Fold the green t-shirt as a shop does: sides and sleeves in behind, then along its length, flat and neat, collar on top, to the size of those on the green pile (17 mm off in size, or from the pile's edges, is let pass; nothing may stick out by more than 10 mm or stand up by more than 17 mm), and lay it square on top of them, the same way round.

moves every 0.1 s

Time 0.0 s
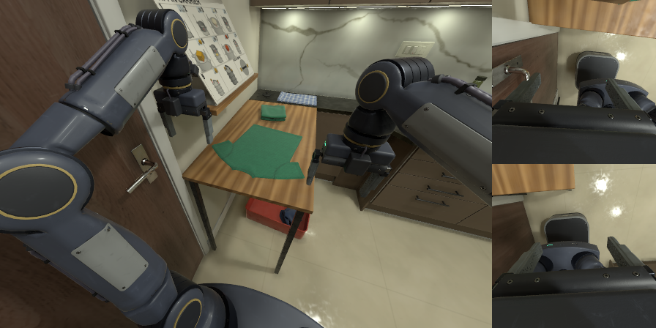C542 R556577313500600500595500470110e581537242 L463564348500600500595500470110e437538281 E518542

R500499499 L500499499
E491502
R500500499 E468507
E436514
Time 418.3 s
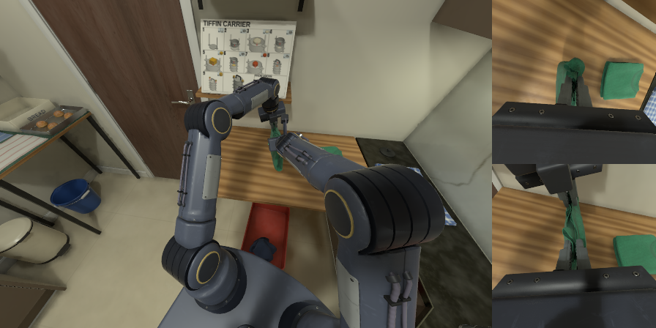C549 R537619389504558581598483507008e541547272 L535622417525593528596472507007e478559334 E529549

R471499504501496500500 L467498504500496500500 B503492481
R469499504501496500500 L466499503500496500500 B503492480
R467499504500496500500 L463499504500496501500 B503491479
R466499503500495500500 L461499503500495501500 B503490478
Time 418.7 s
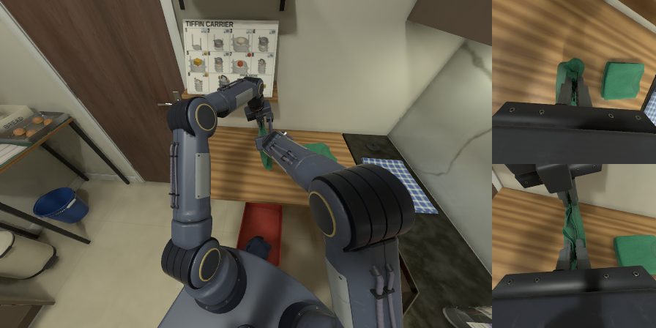C549 R523619391499558582598483513008e537549274 L519622419523593530595472513007e469556333 E529549

R466498502500495500500 L461498502500495500500 B503490477
R464499502500495500500 L460499501500495500500 B503490477
R462499501501495500500 L458499500500495500500 B503490477
R463499500500495500500 L458499500500495500500 B504489476
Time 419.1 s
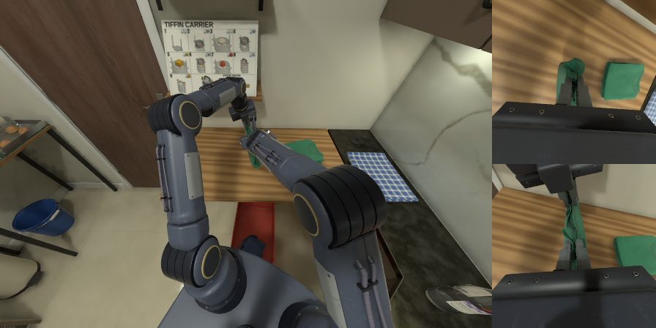C549 R507619392493558582596482520008e532553276 L501622420521593531594472520007e461553329 E529549

R463498500500495501500 L458498499500495500500 B504489476
R465499500500495501500 L460499499500495500500 B503490476
R464499499501495500500 L459499498500495500500 B503490477
R464499498501495500500 L459498497500496500500 B503490478
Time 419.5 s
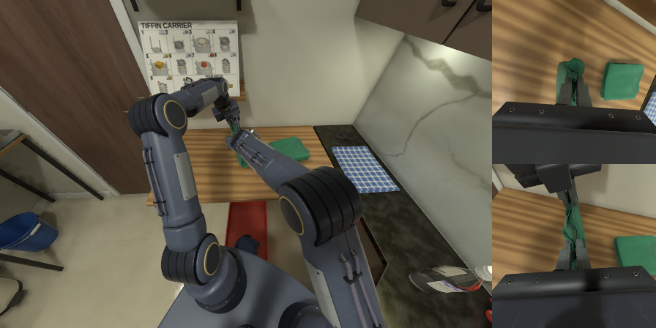C549 R491619393487557581595482528008e528556278 L483622420519593533592472527007e453551326 E529549

R467498497500495500500e494510507 L464499496500496500500 B503491479
R470498497500496500500e495510507 L467499496500496501500 B503491479
R471499497500496500500 L467498496500496501500 B503491481
R474499497500496500500 L470498495500496500500 B502492483
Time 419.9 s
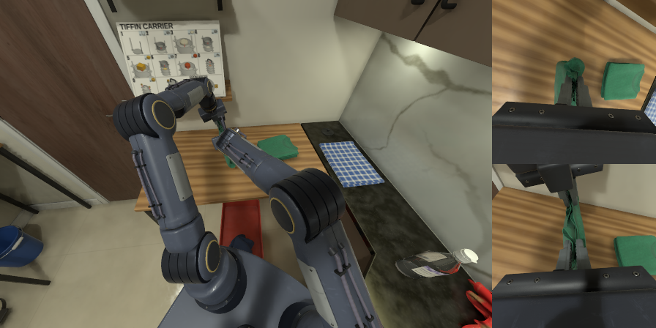C549 R478619392482558580593483534008e525560280 L468621419516593534591473532007e448550323 E529549

R475499496501497500500 L471499495500496500500 B502493483
R477499496501497501500 L475499495500497500500 B502494485
R480499496500497501500 L479499496500498500500 B502495488
R484499497500498500500 L481499496500498500500 B502495489
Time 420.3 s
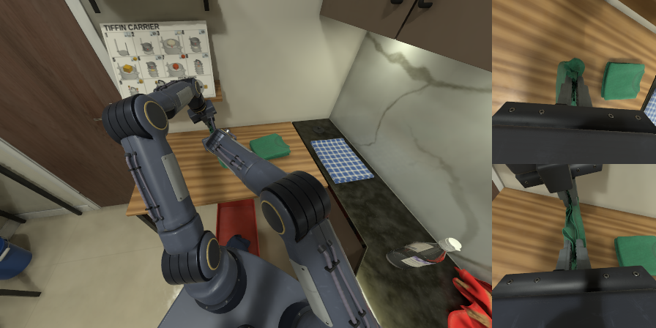C549 R468619391478558579591483537008e522564281 L458622418515593534589472536007e446550320 E529549

R487498497 L486499496501498500500 B501496491
R490499496500499500500 L489499496 B501497493
R494498497 L492498497500499500500 B501498495
R497499498500499500500
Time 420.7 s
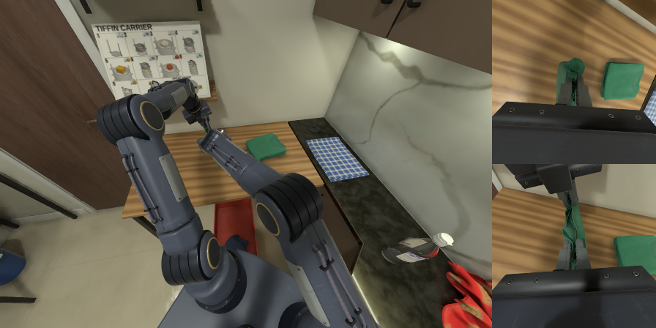C549 R464619391478558579591483539008e520565282 L453622417514593534588472538007e445549319 E529549

L500499499
hold
hold
hold
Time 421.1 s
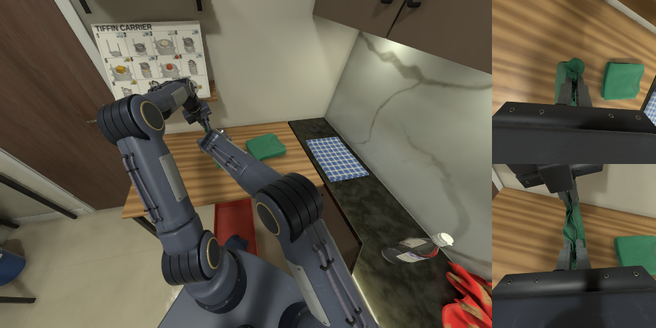C549 R464619391477558578590483539008e521565282 L453622417514593534588472538007e445549320 E529549

hold
hold
hold
hold
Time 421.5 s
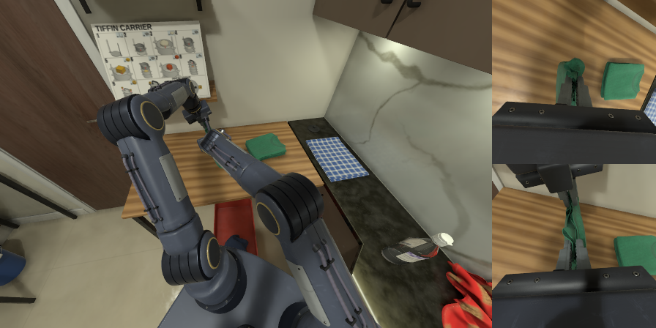C549 R464619391477558578590483539008e521565282 L453622417514593534588472538007e445549320 E529549

hold
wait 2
R500499498
hold
R503499500 L503498500
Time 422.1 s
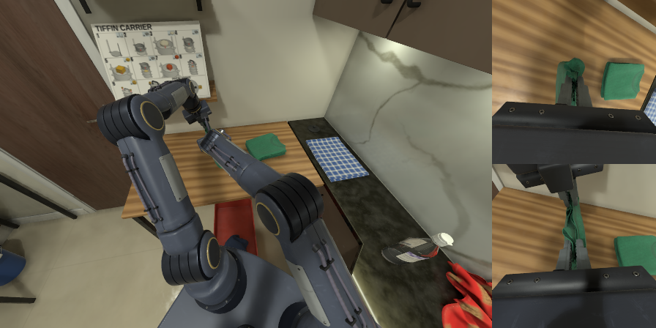C549 R464619391477558578590483539008e521565282 L453621417514593534588472538007e445549320 E529549

R506498502500501500500 L506498503500501500500
R509498503 L509498504
R510499504 L510499504500500501500
R511498504 L511498504
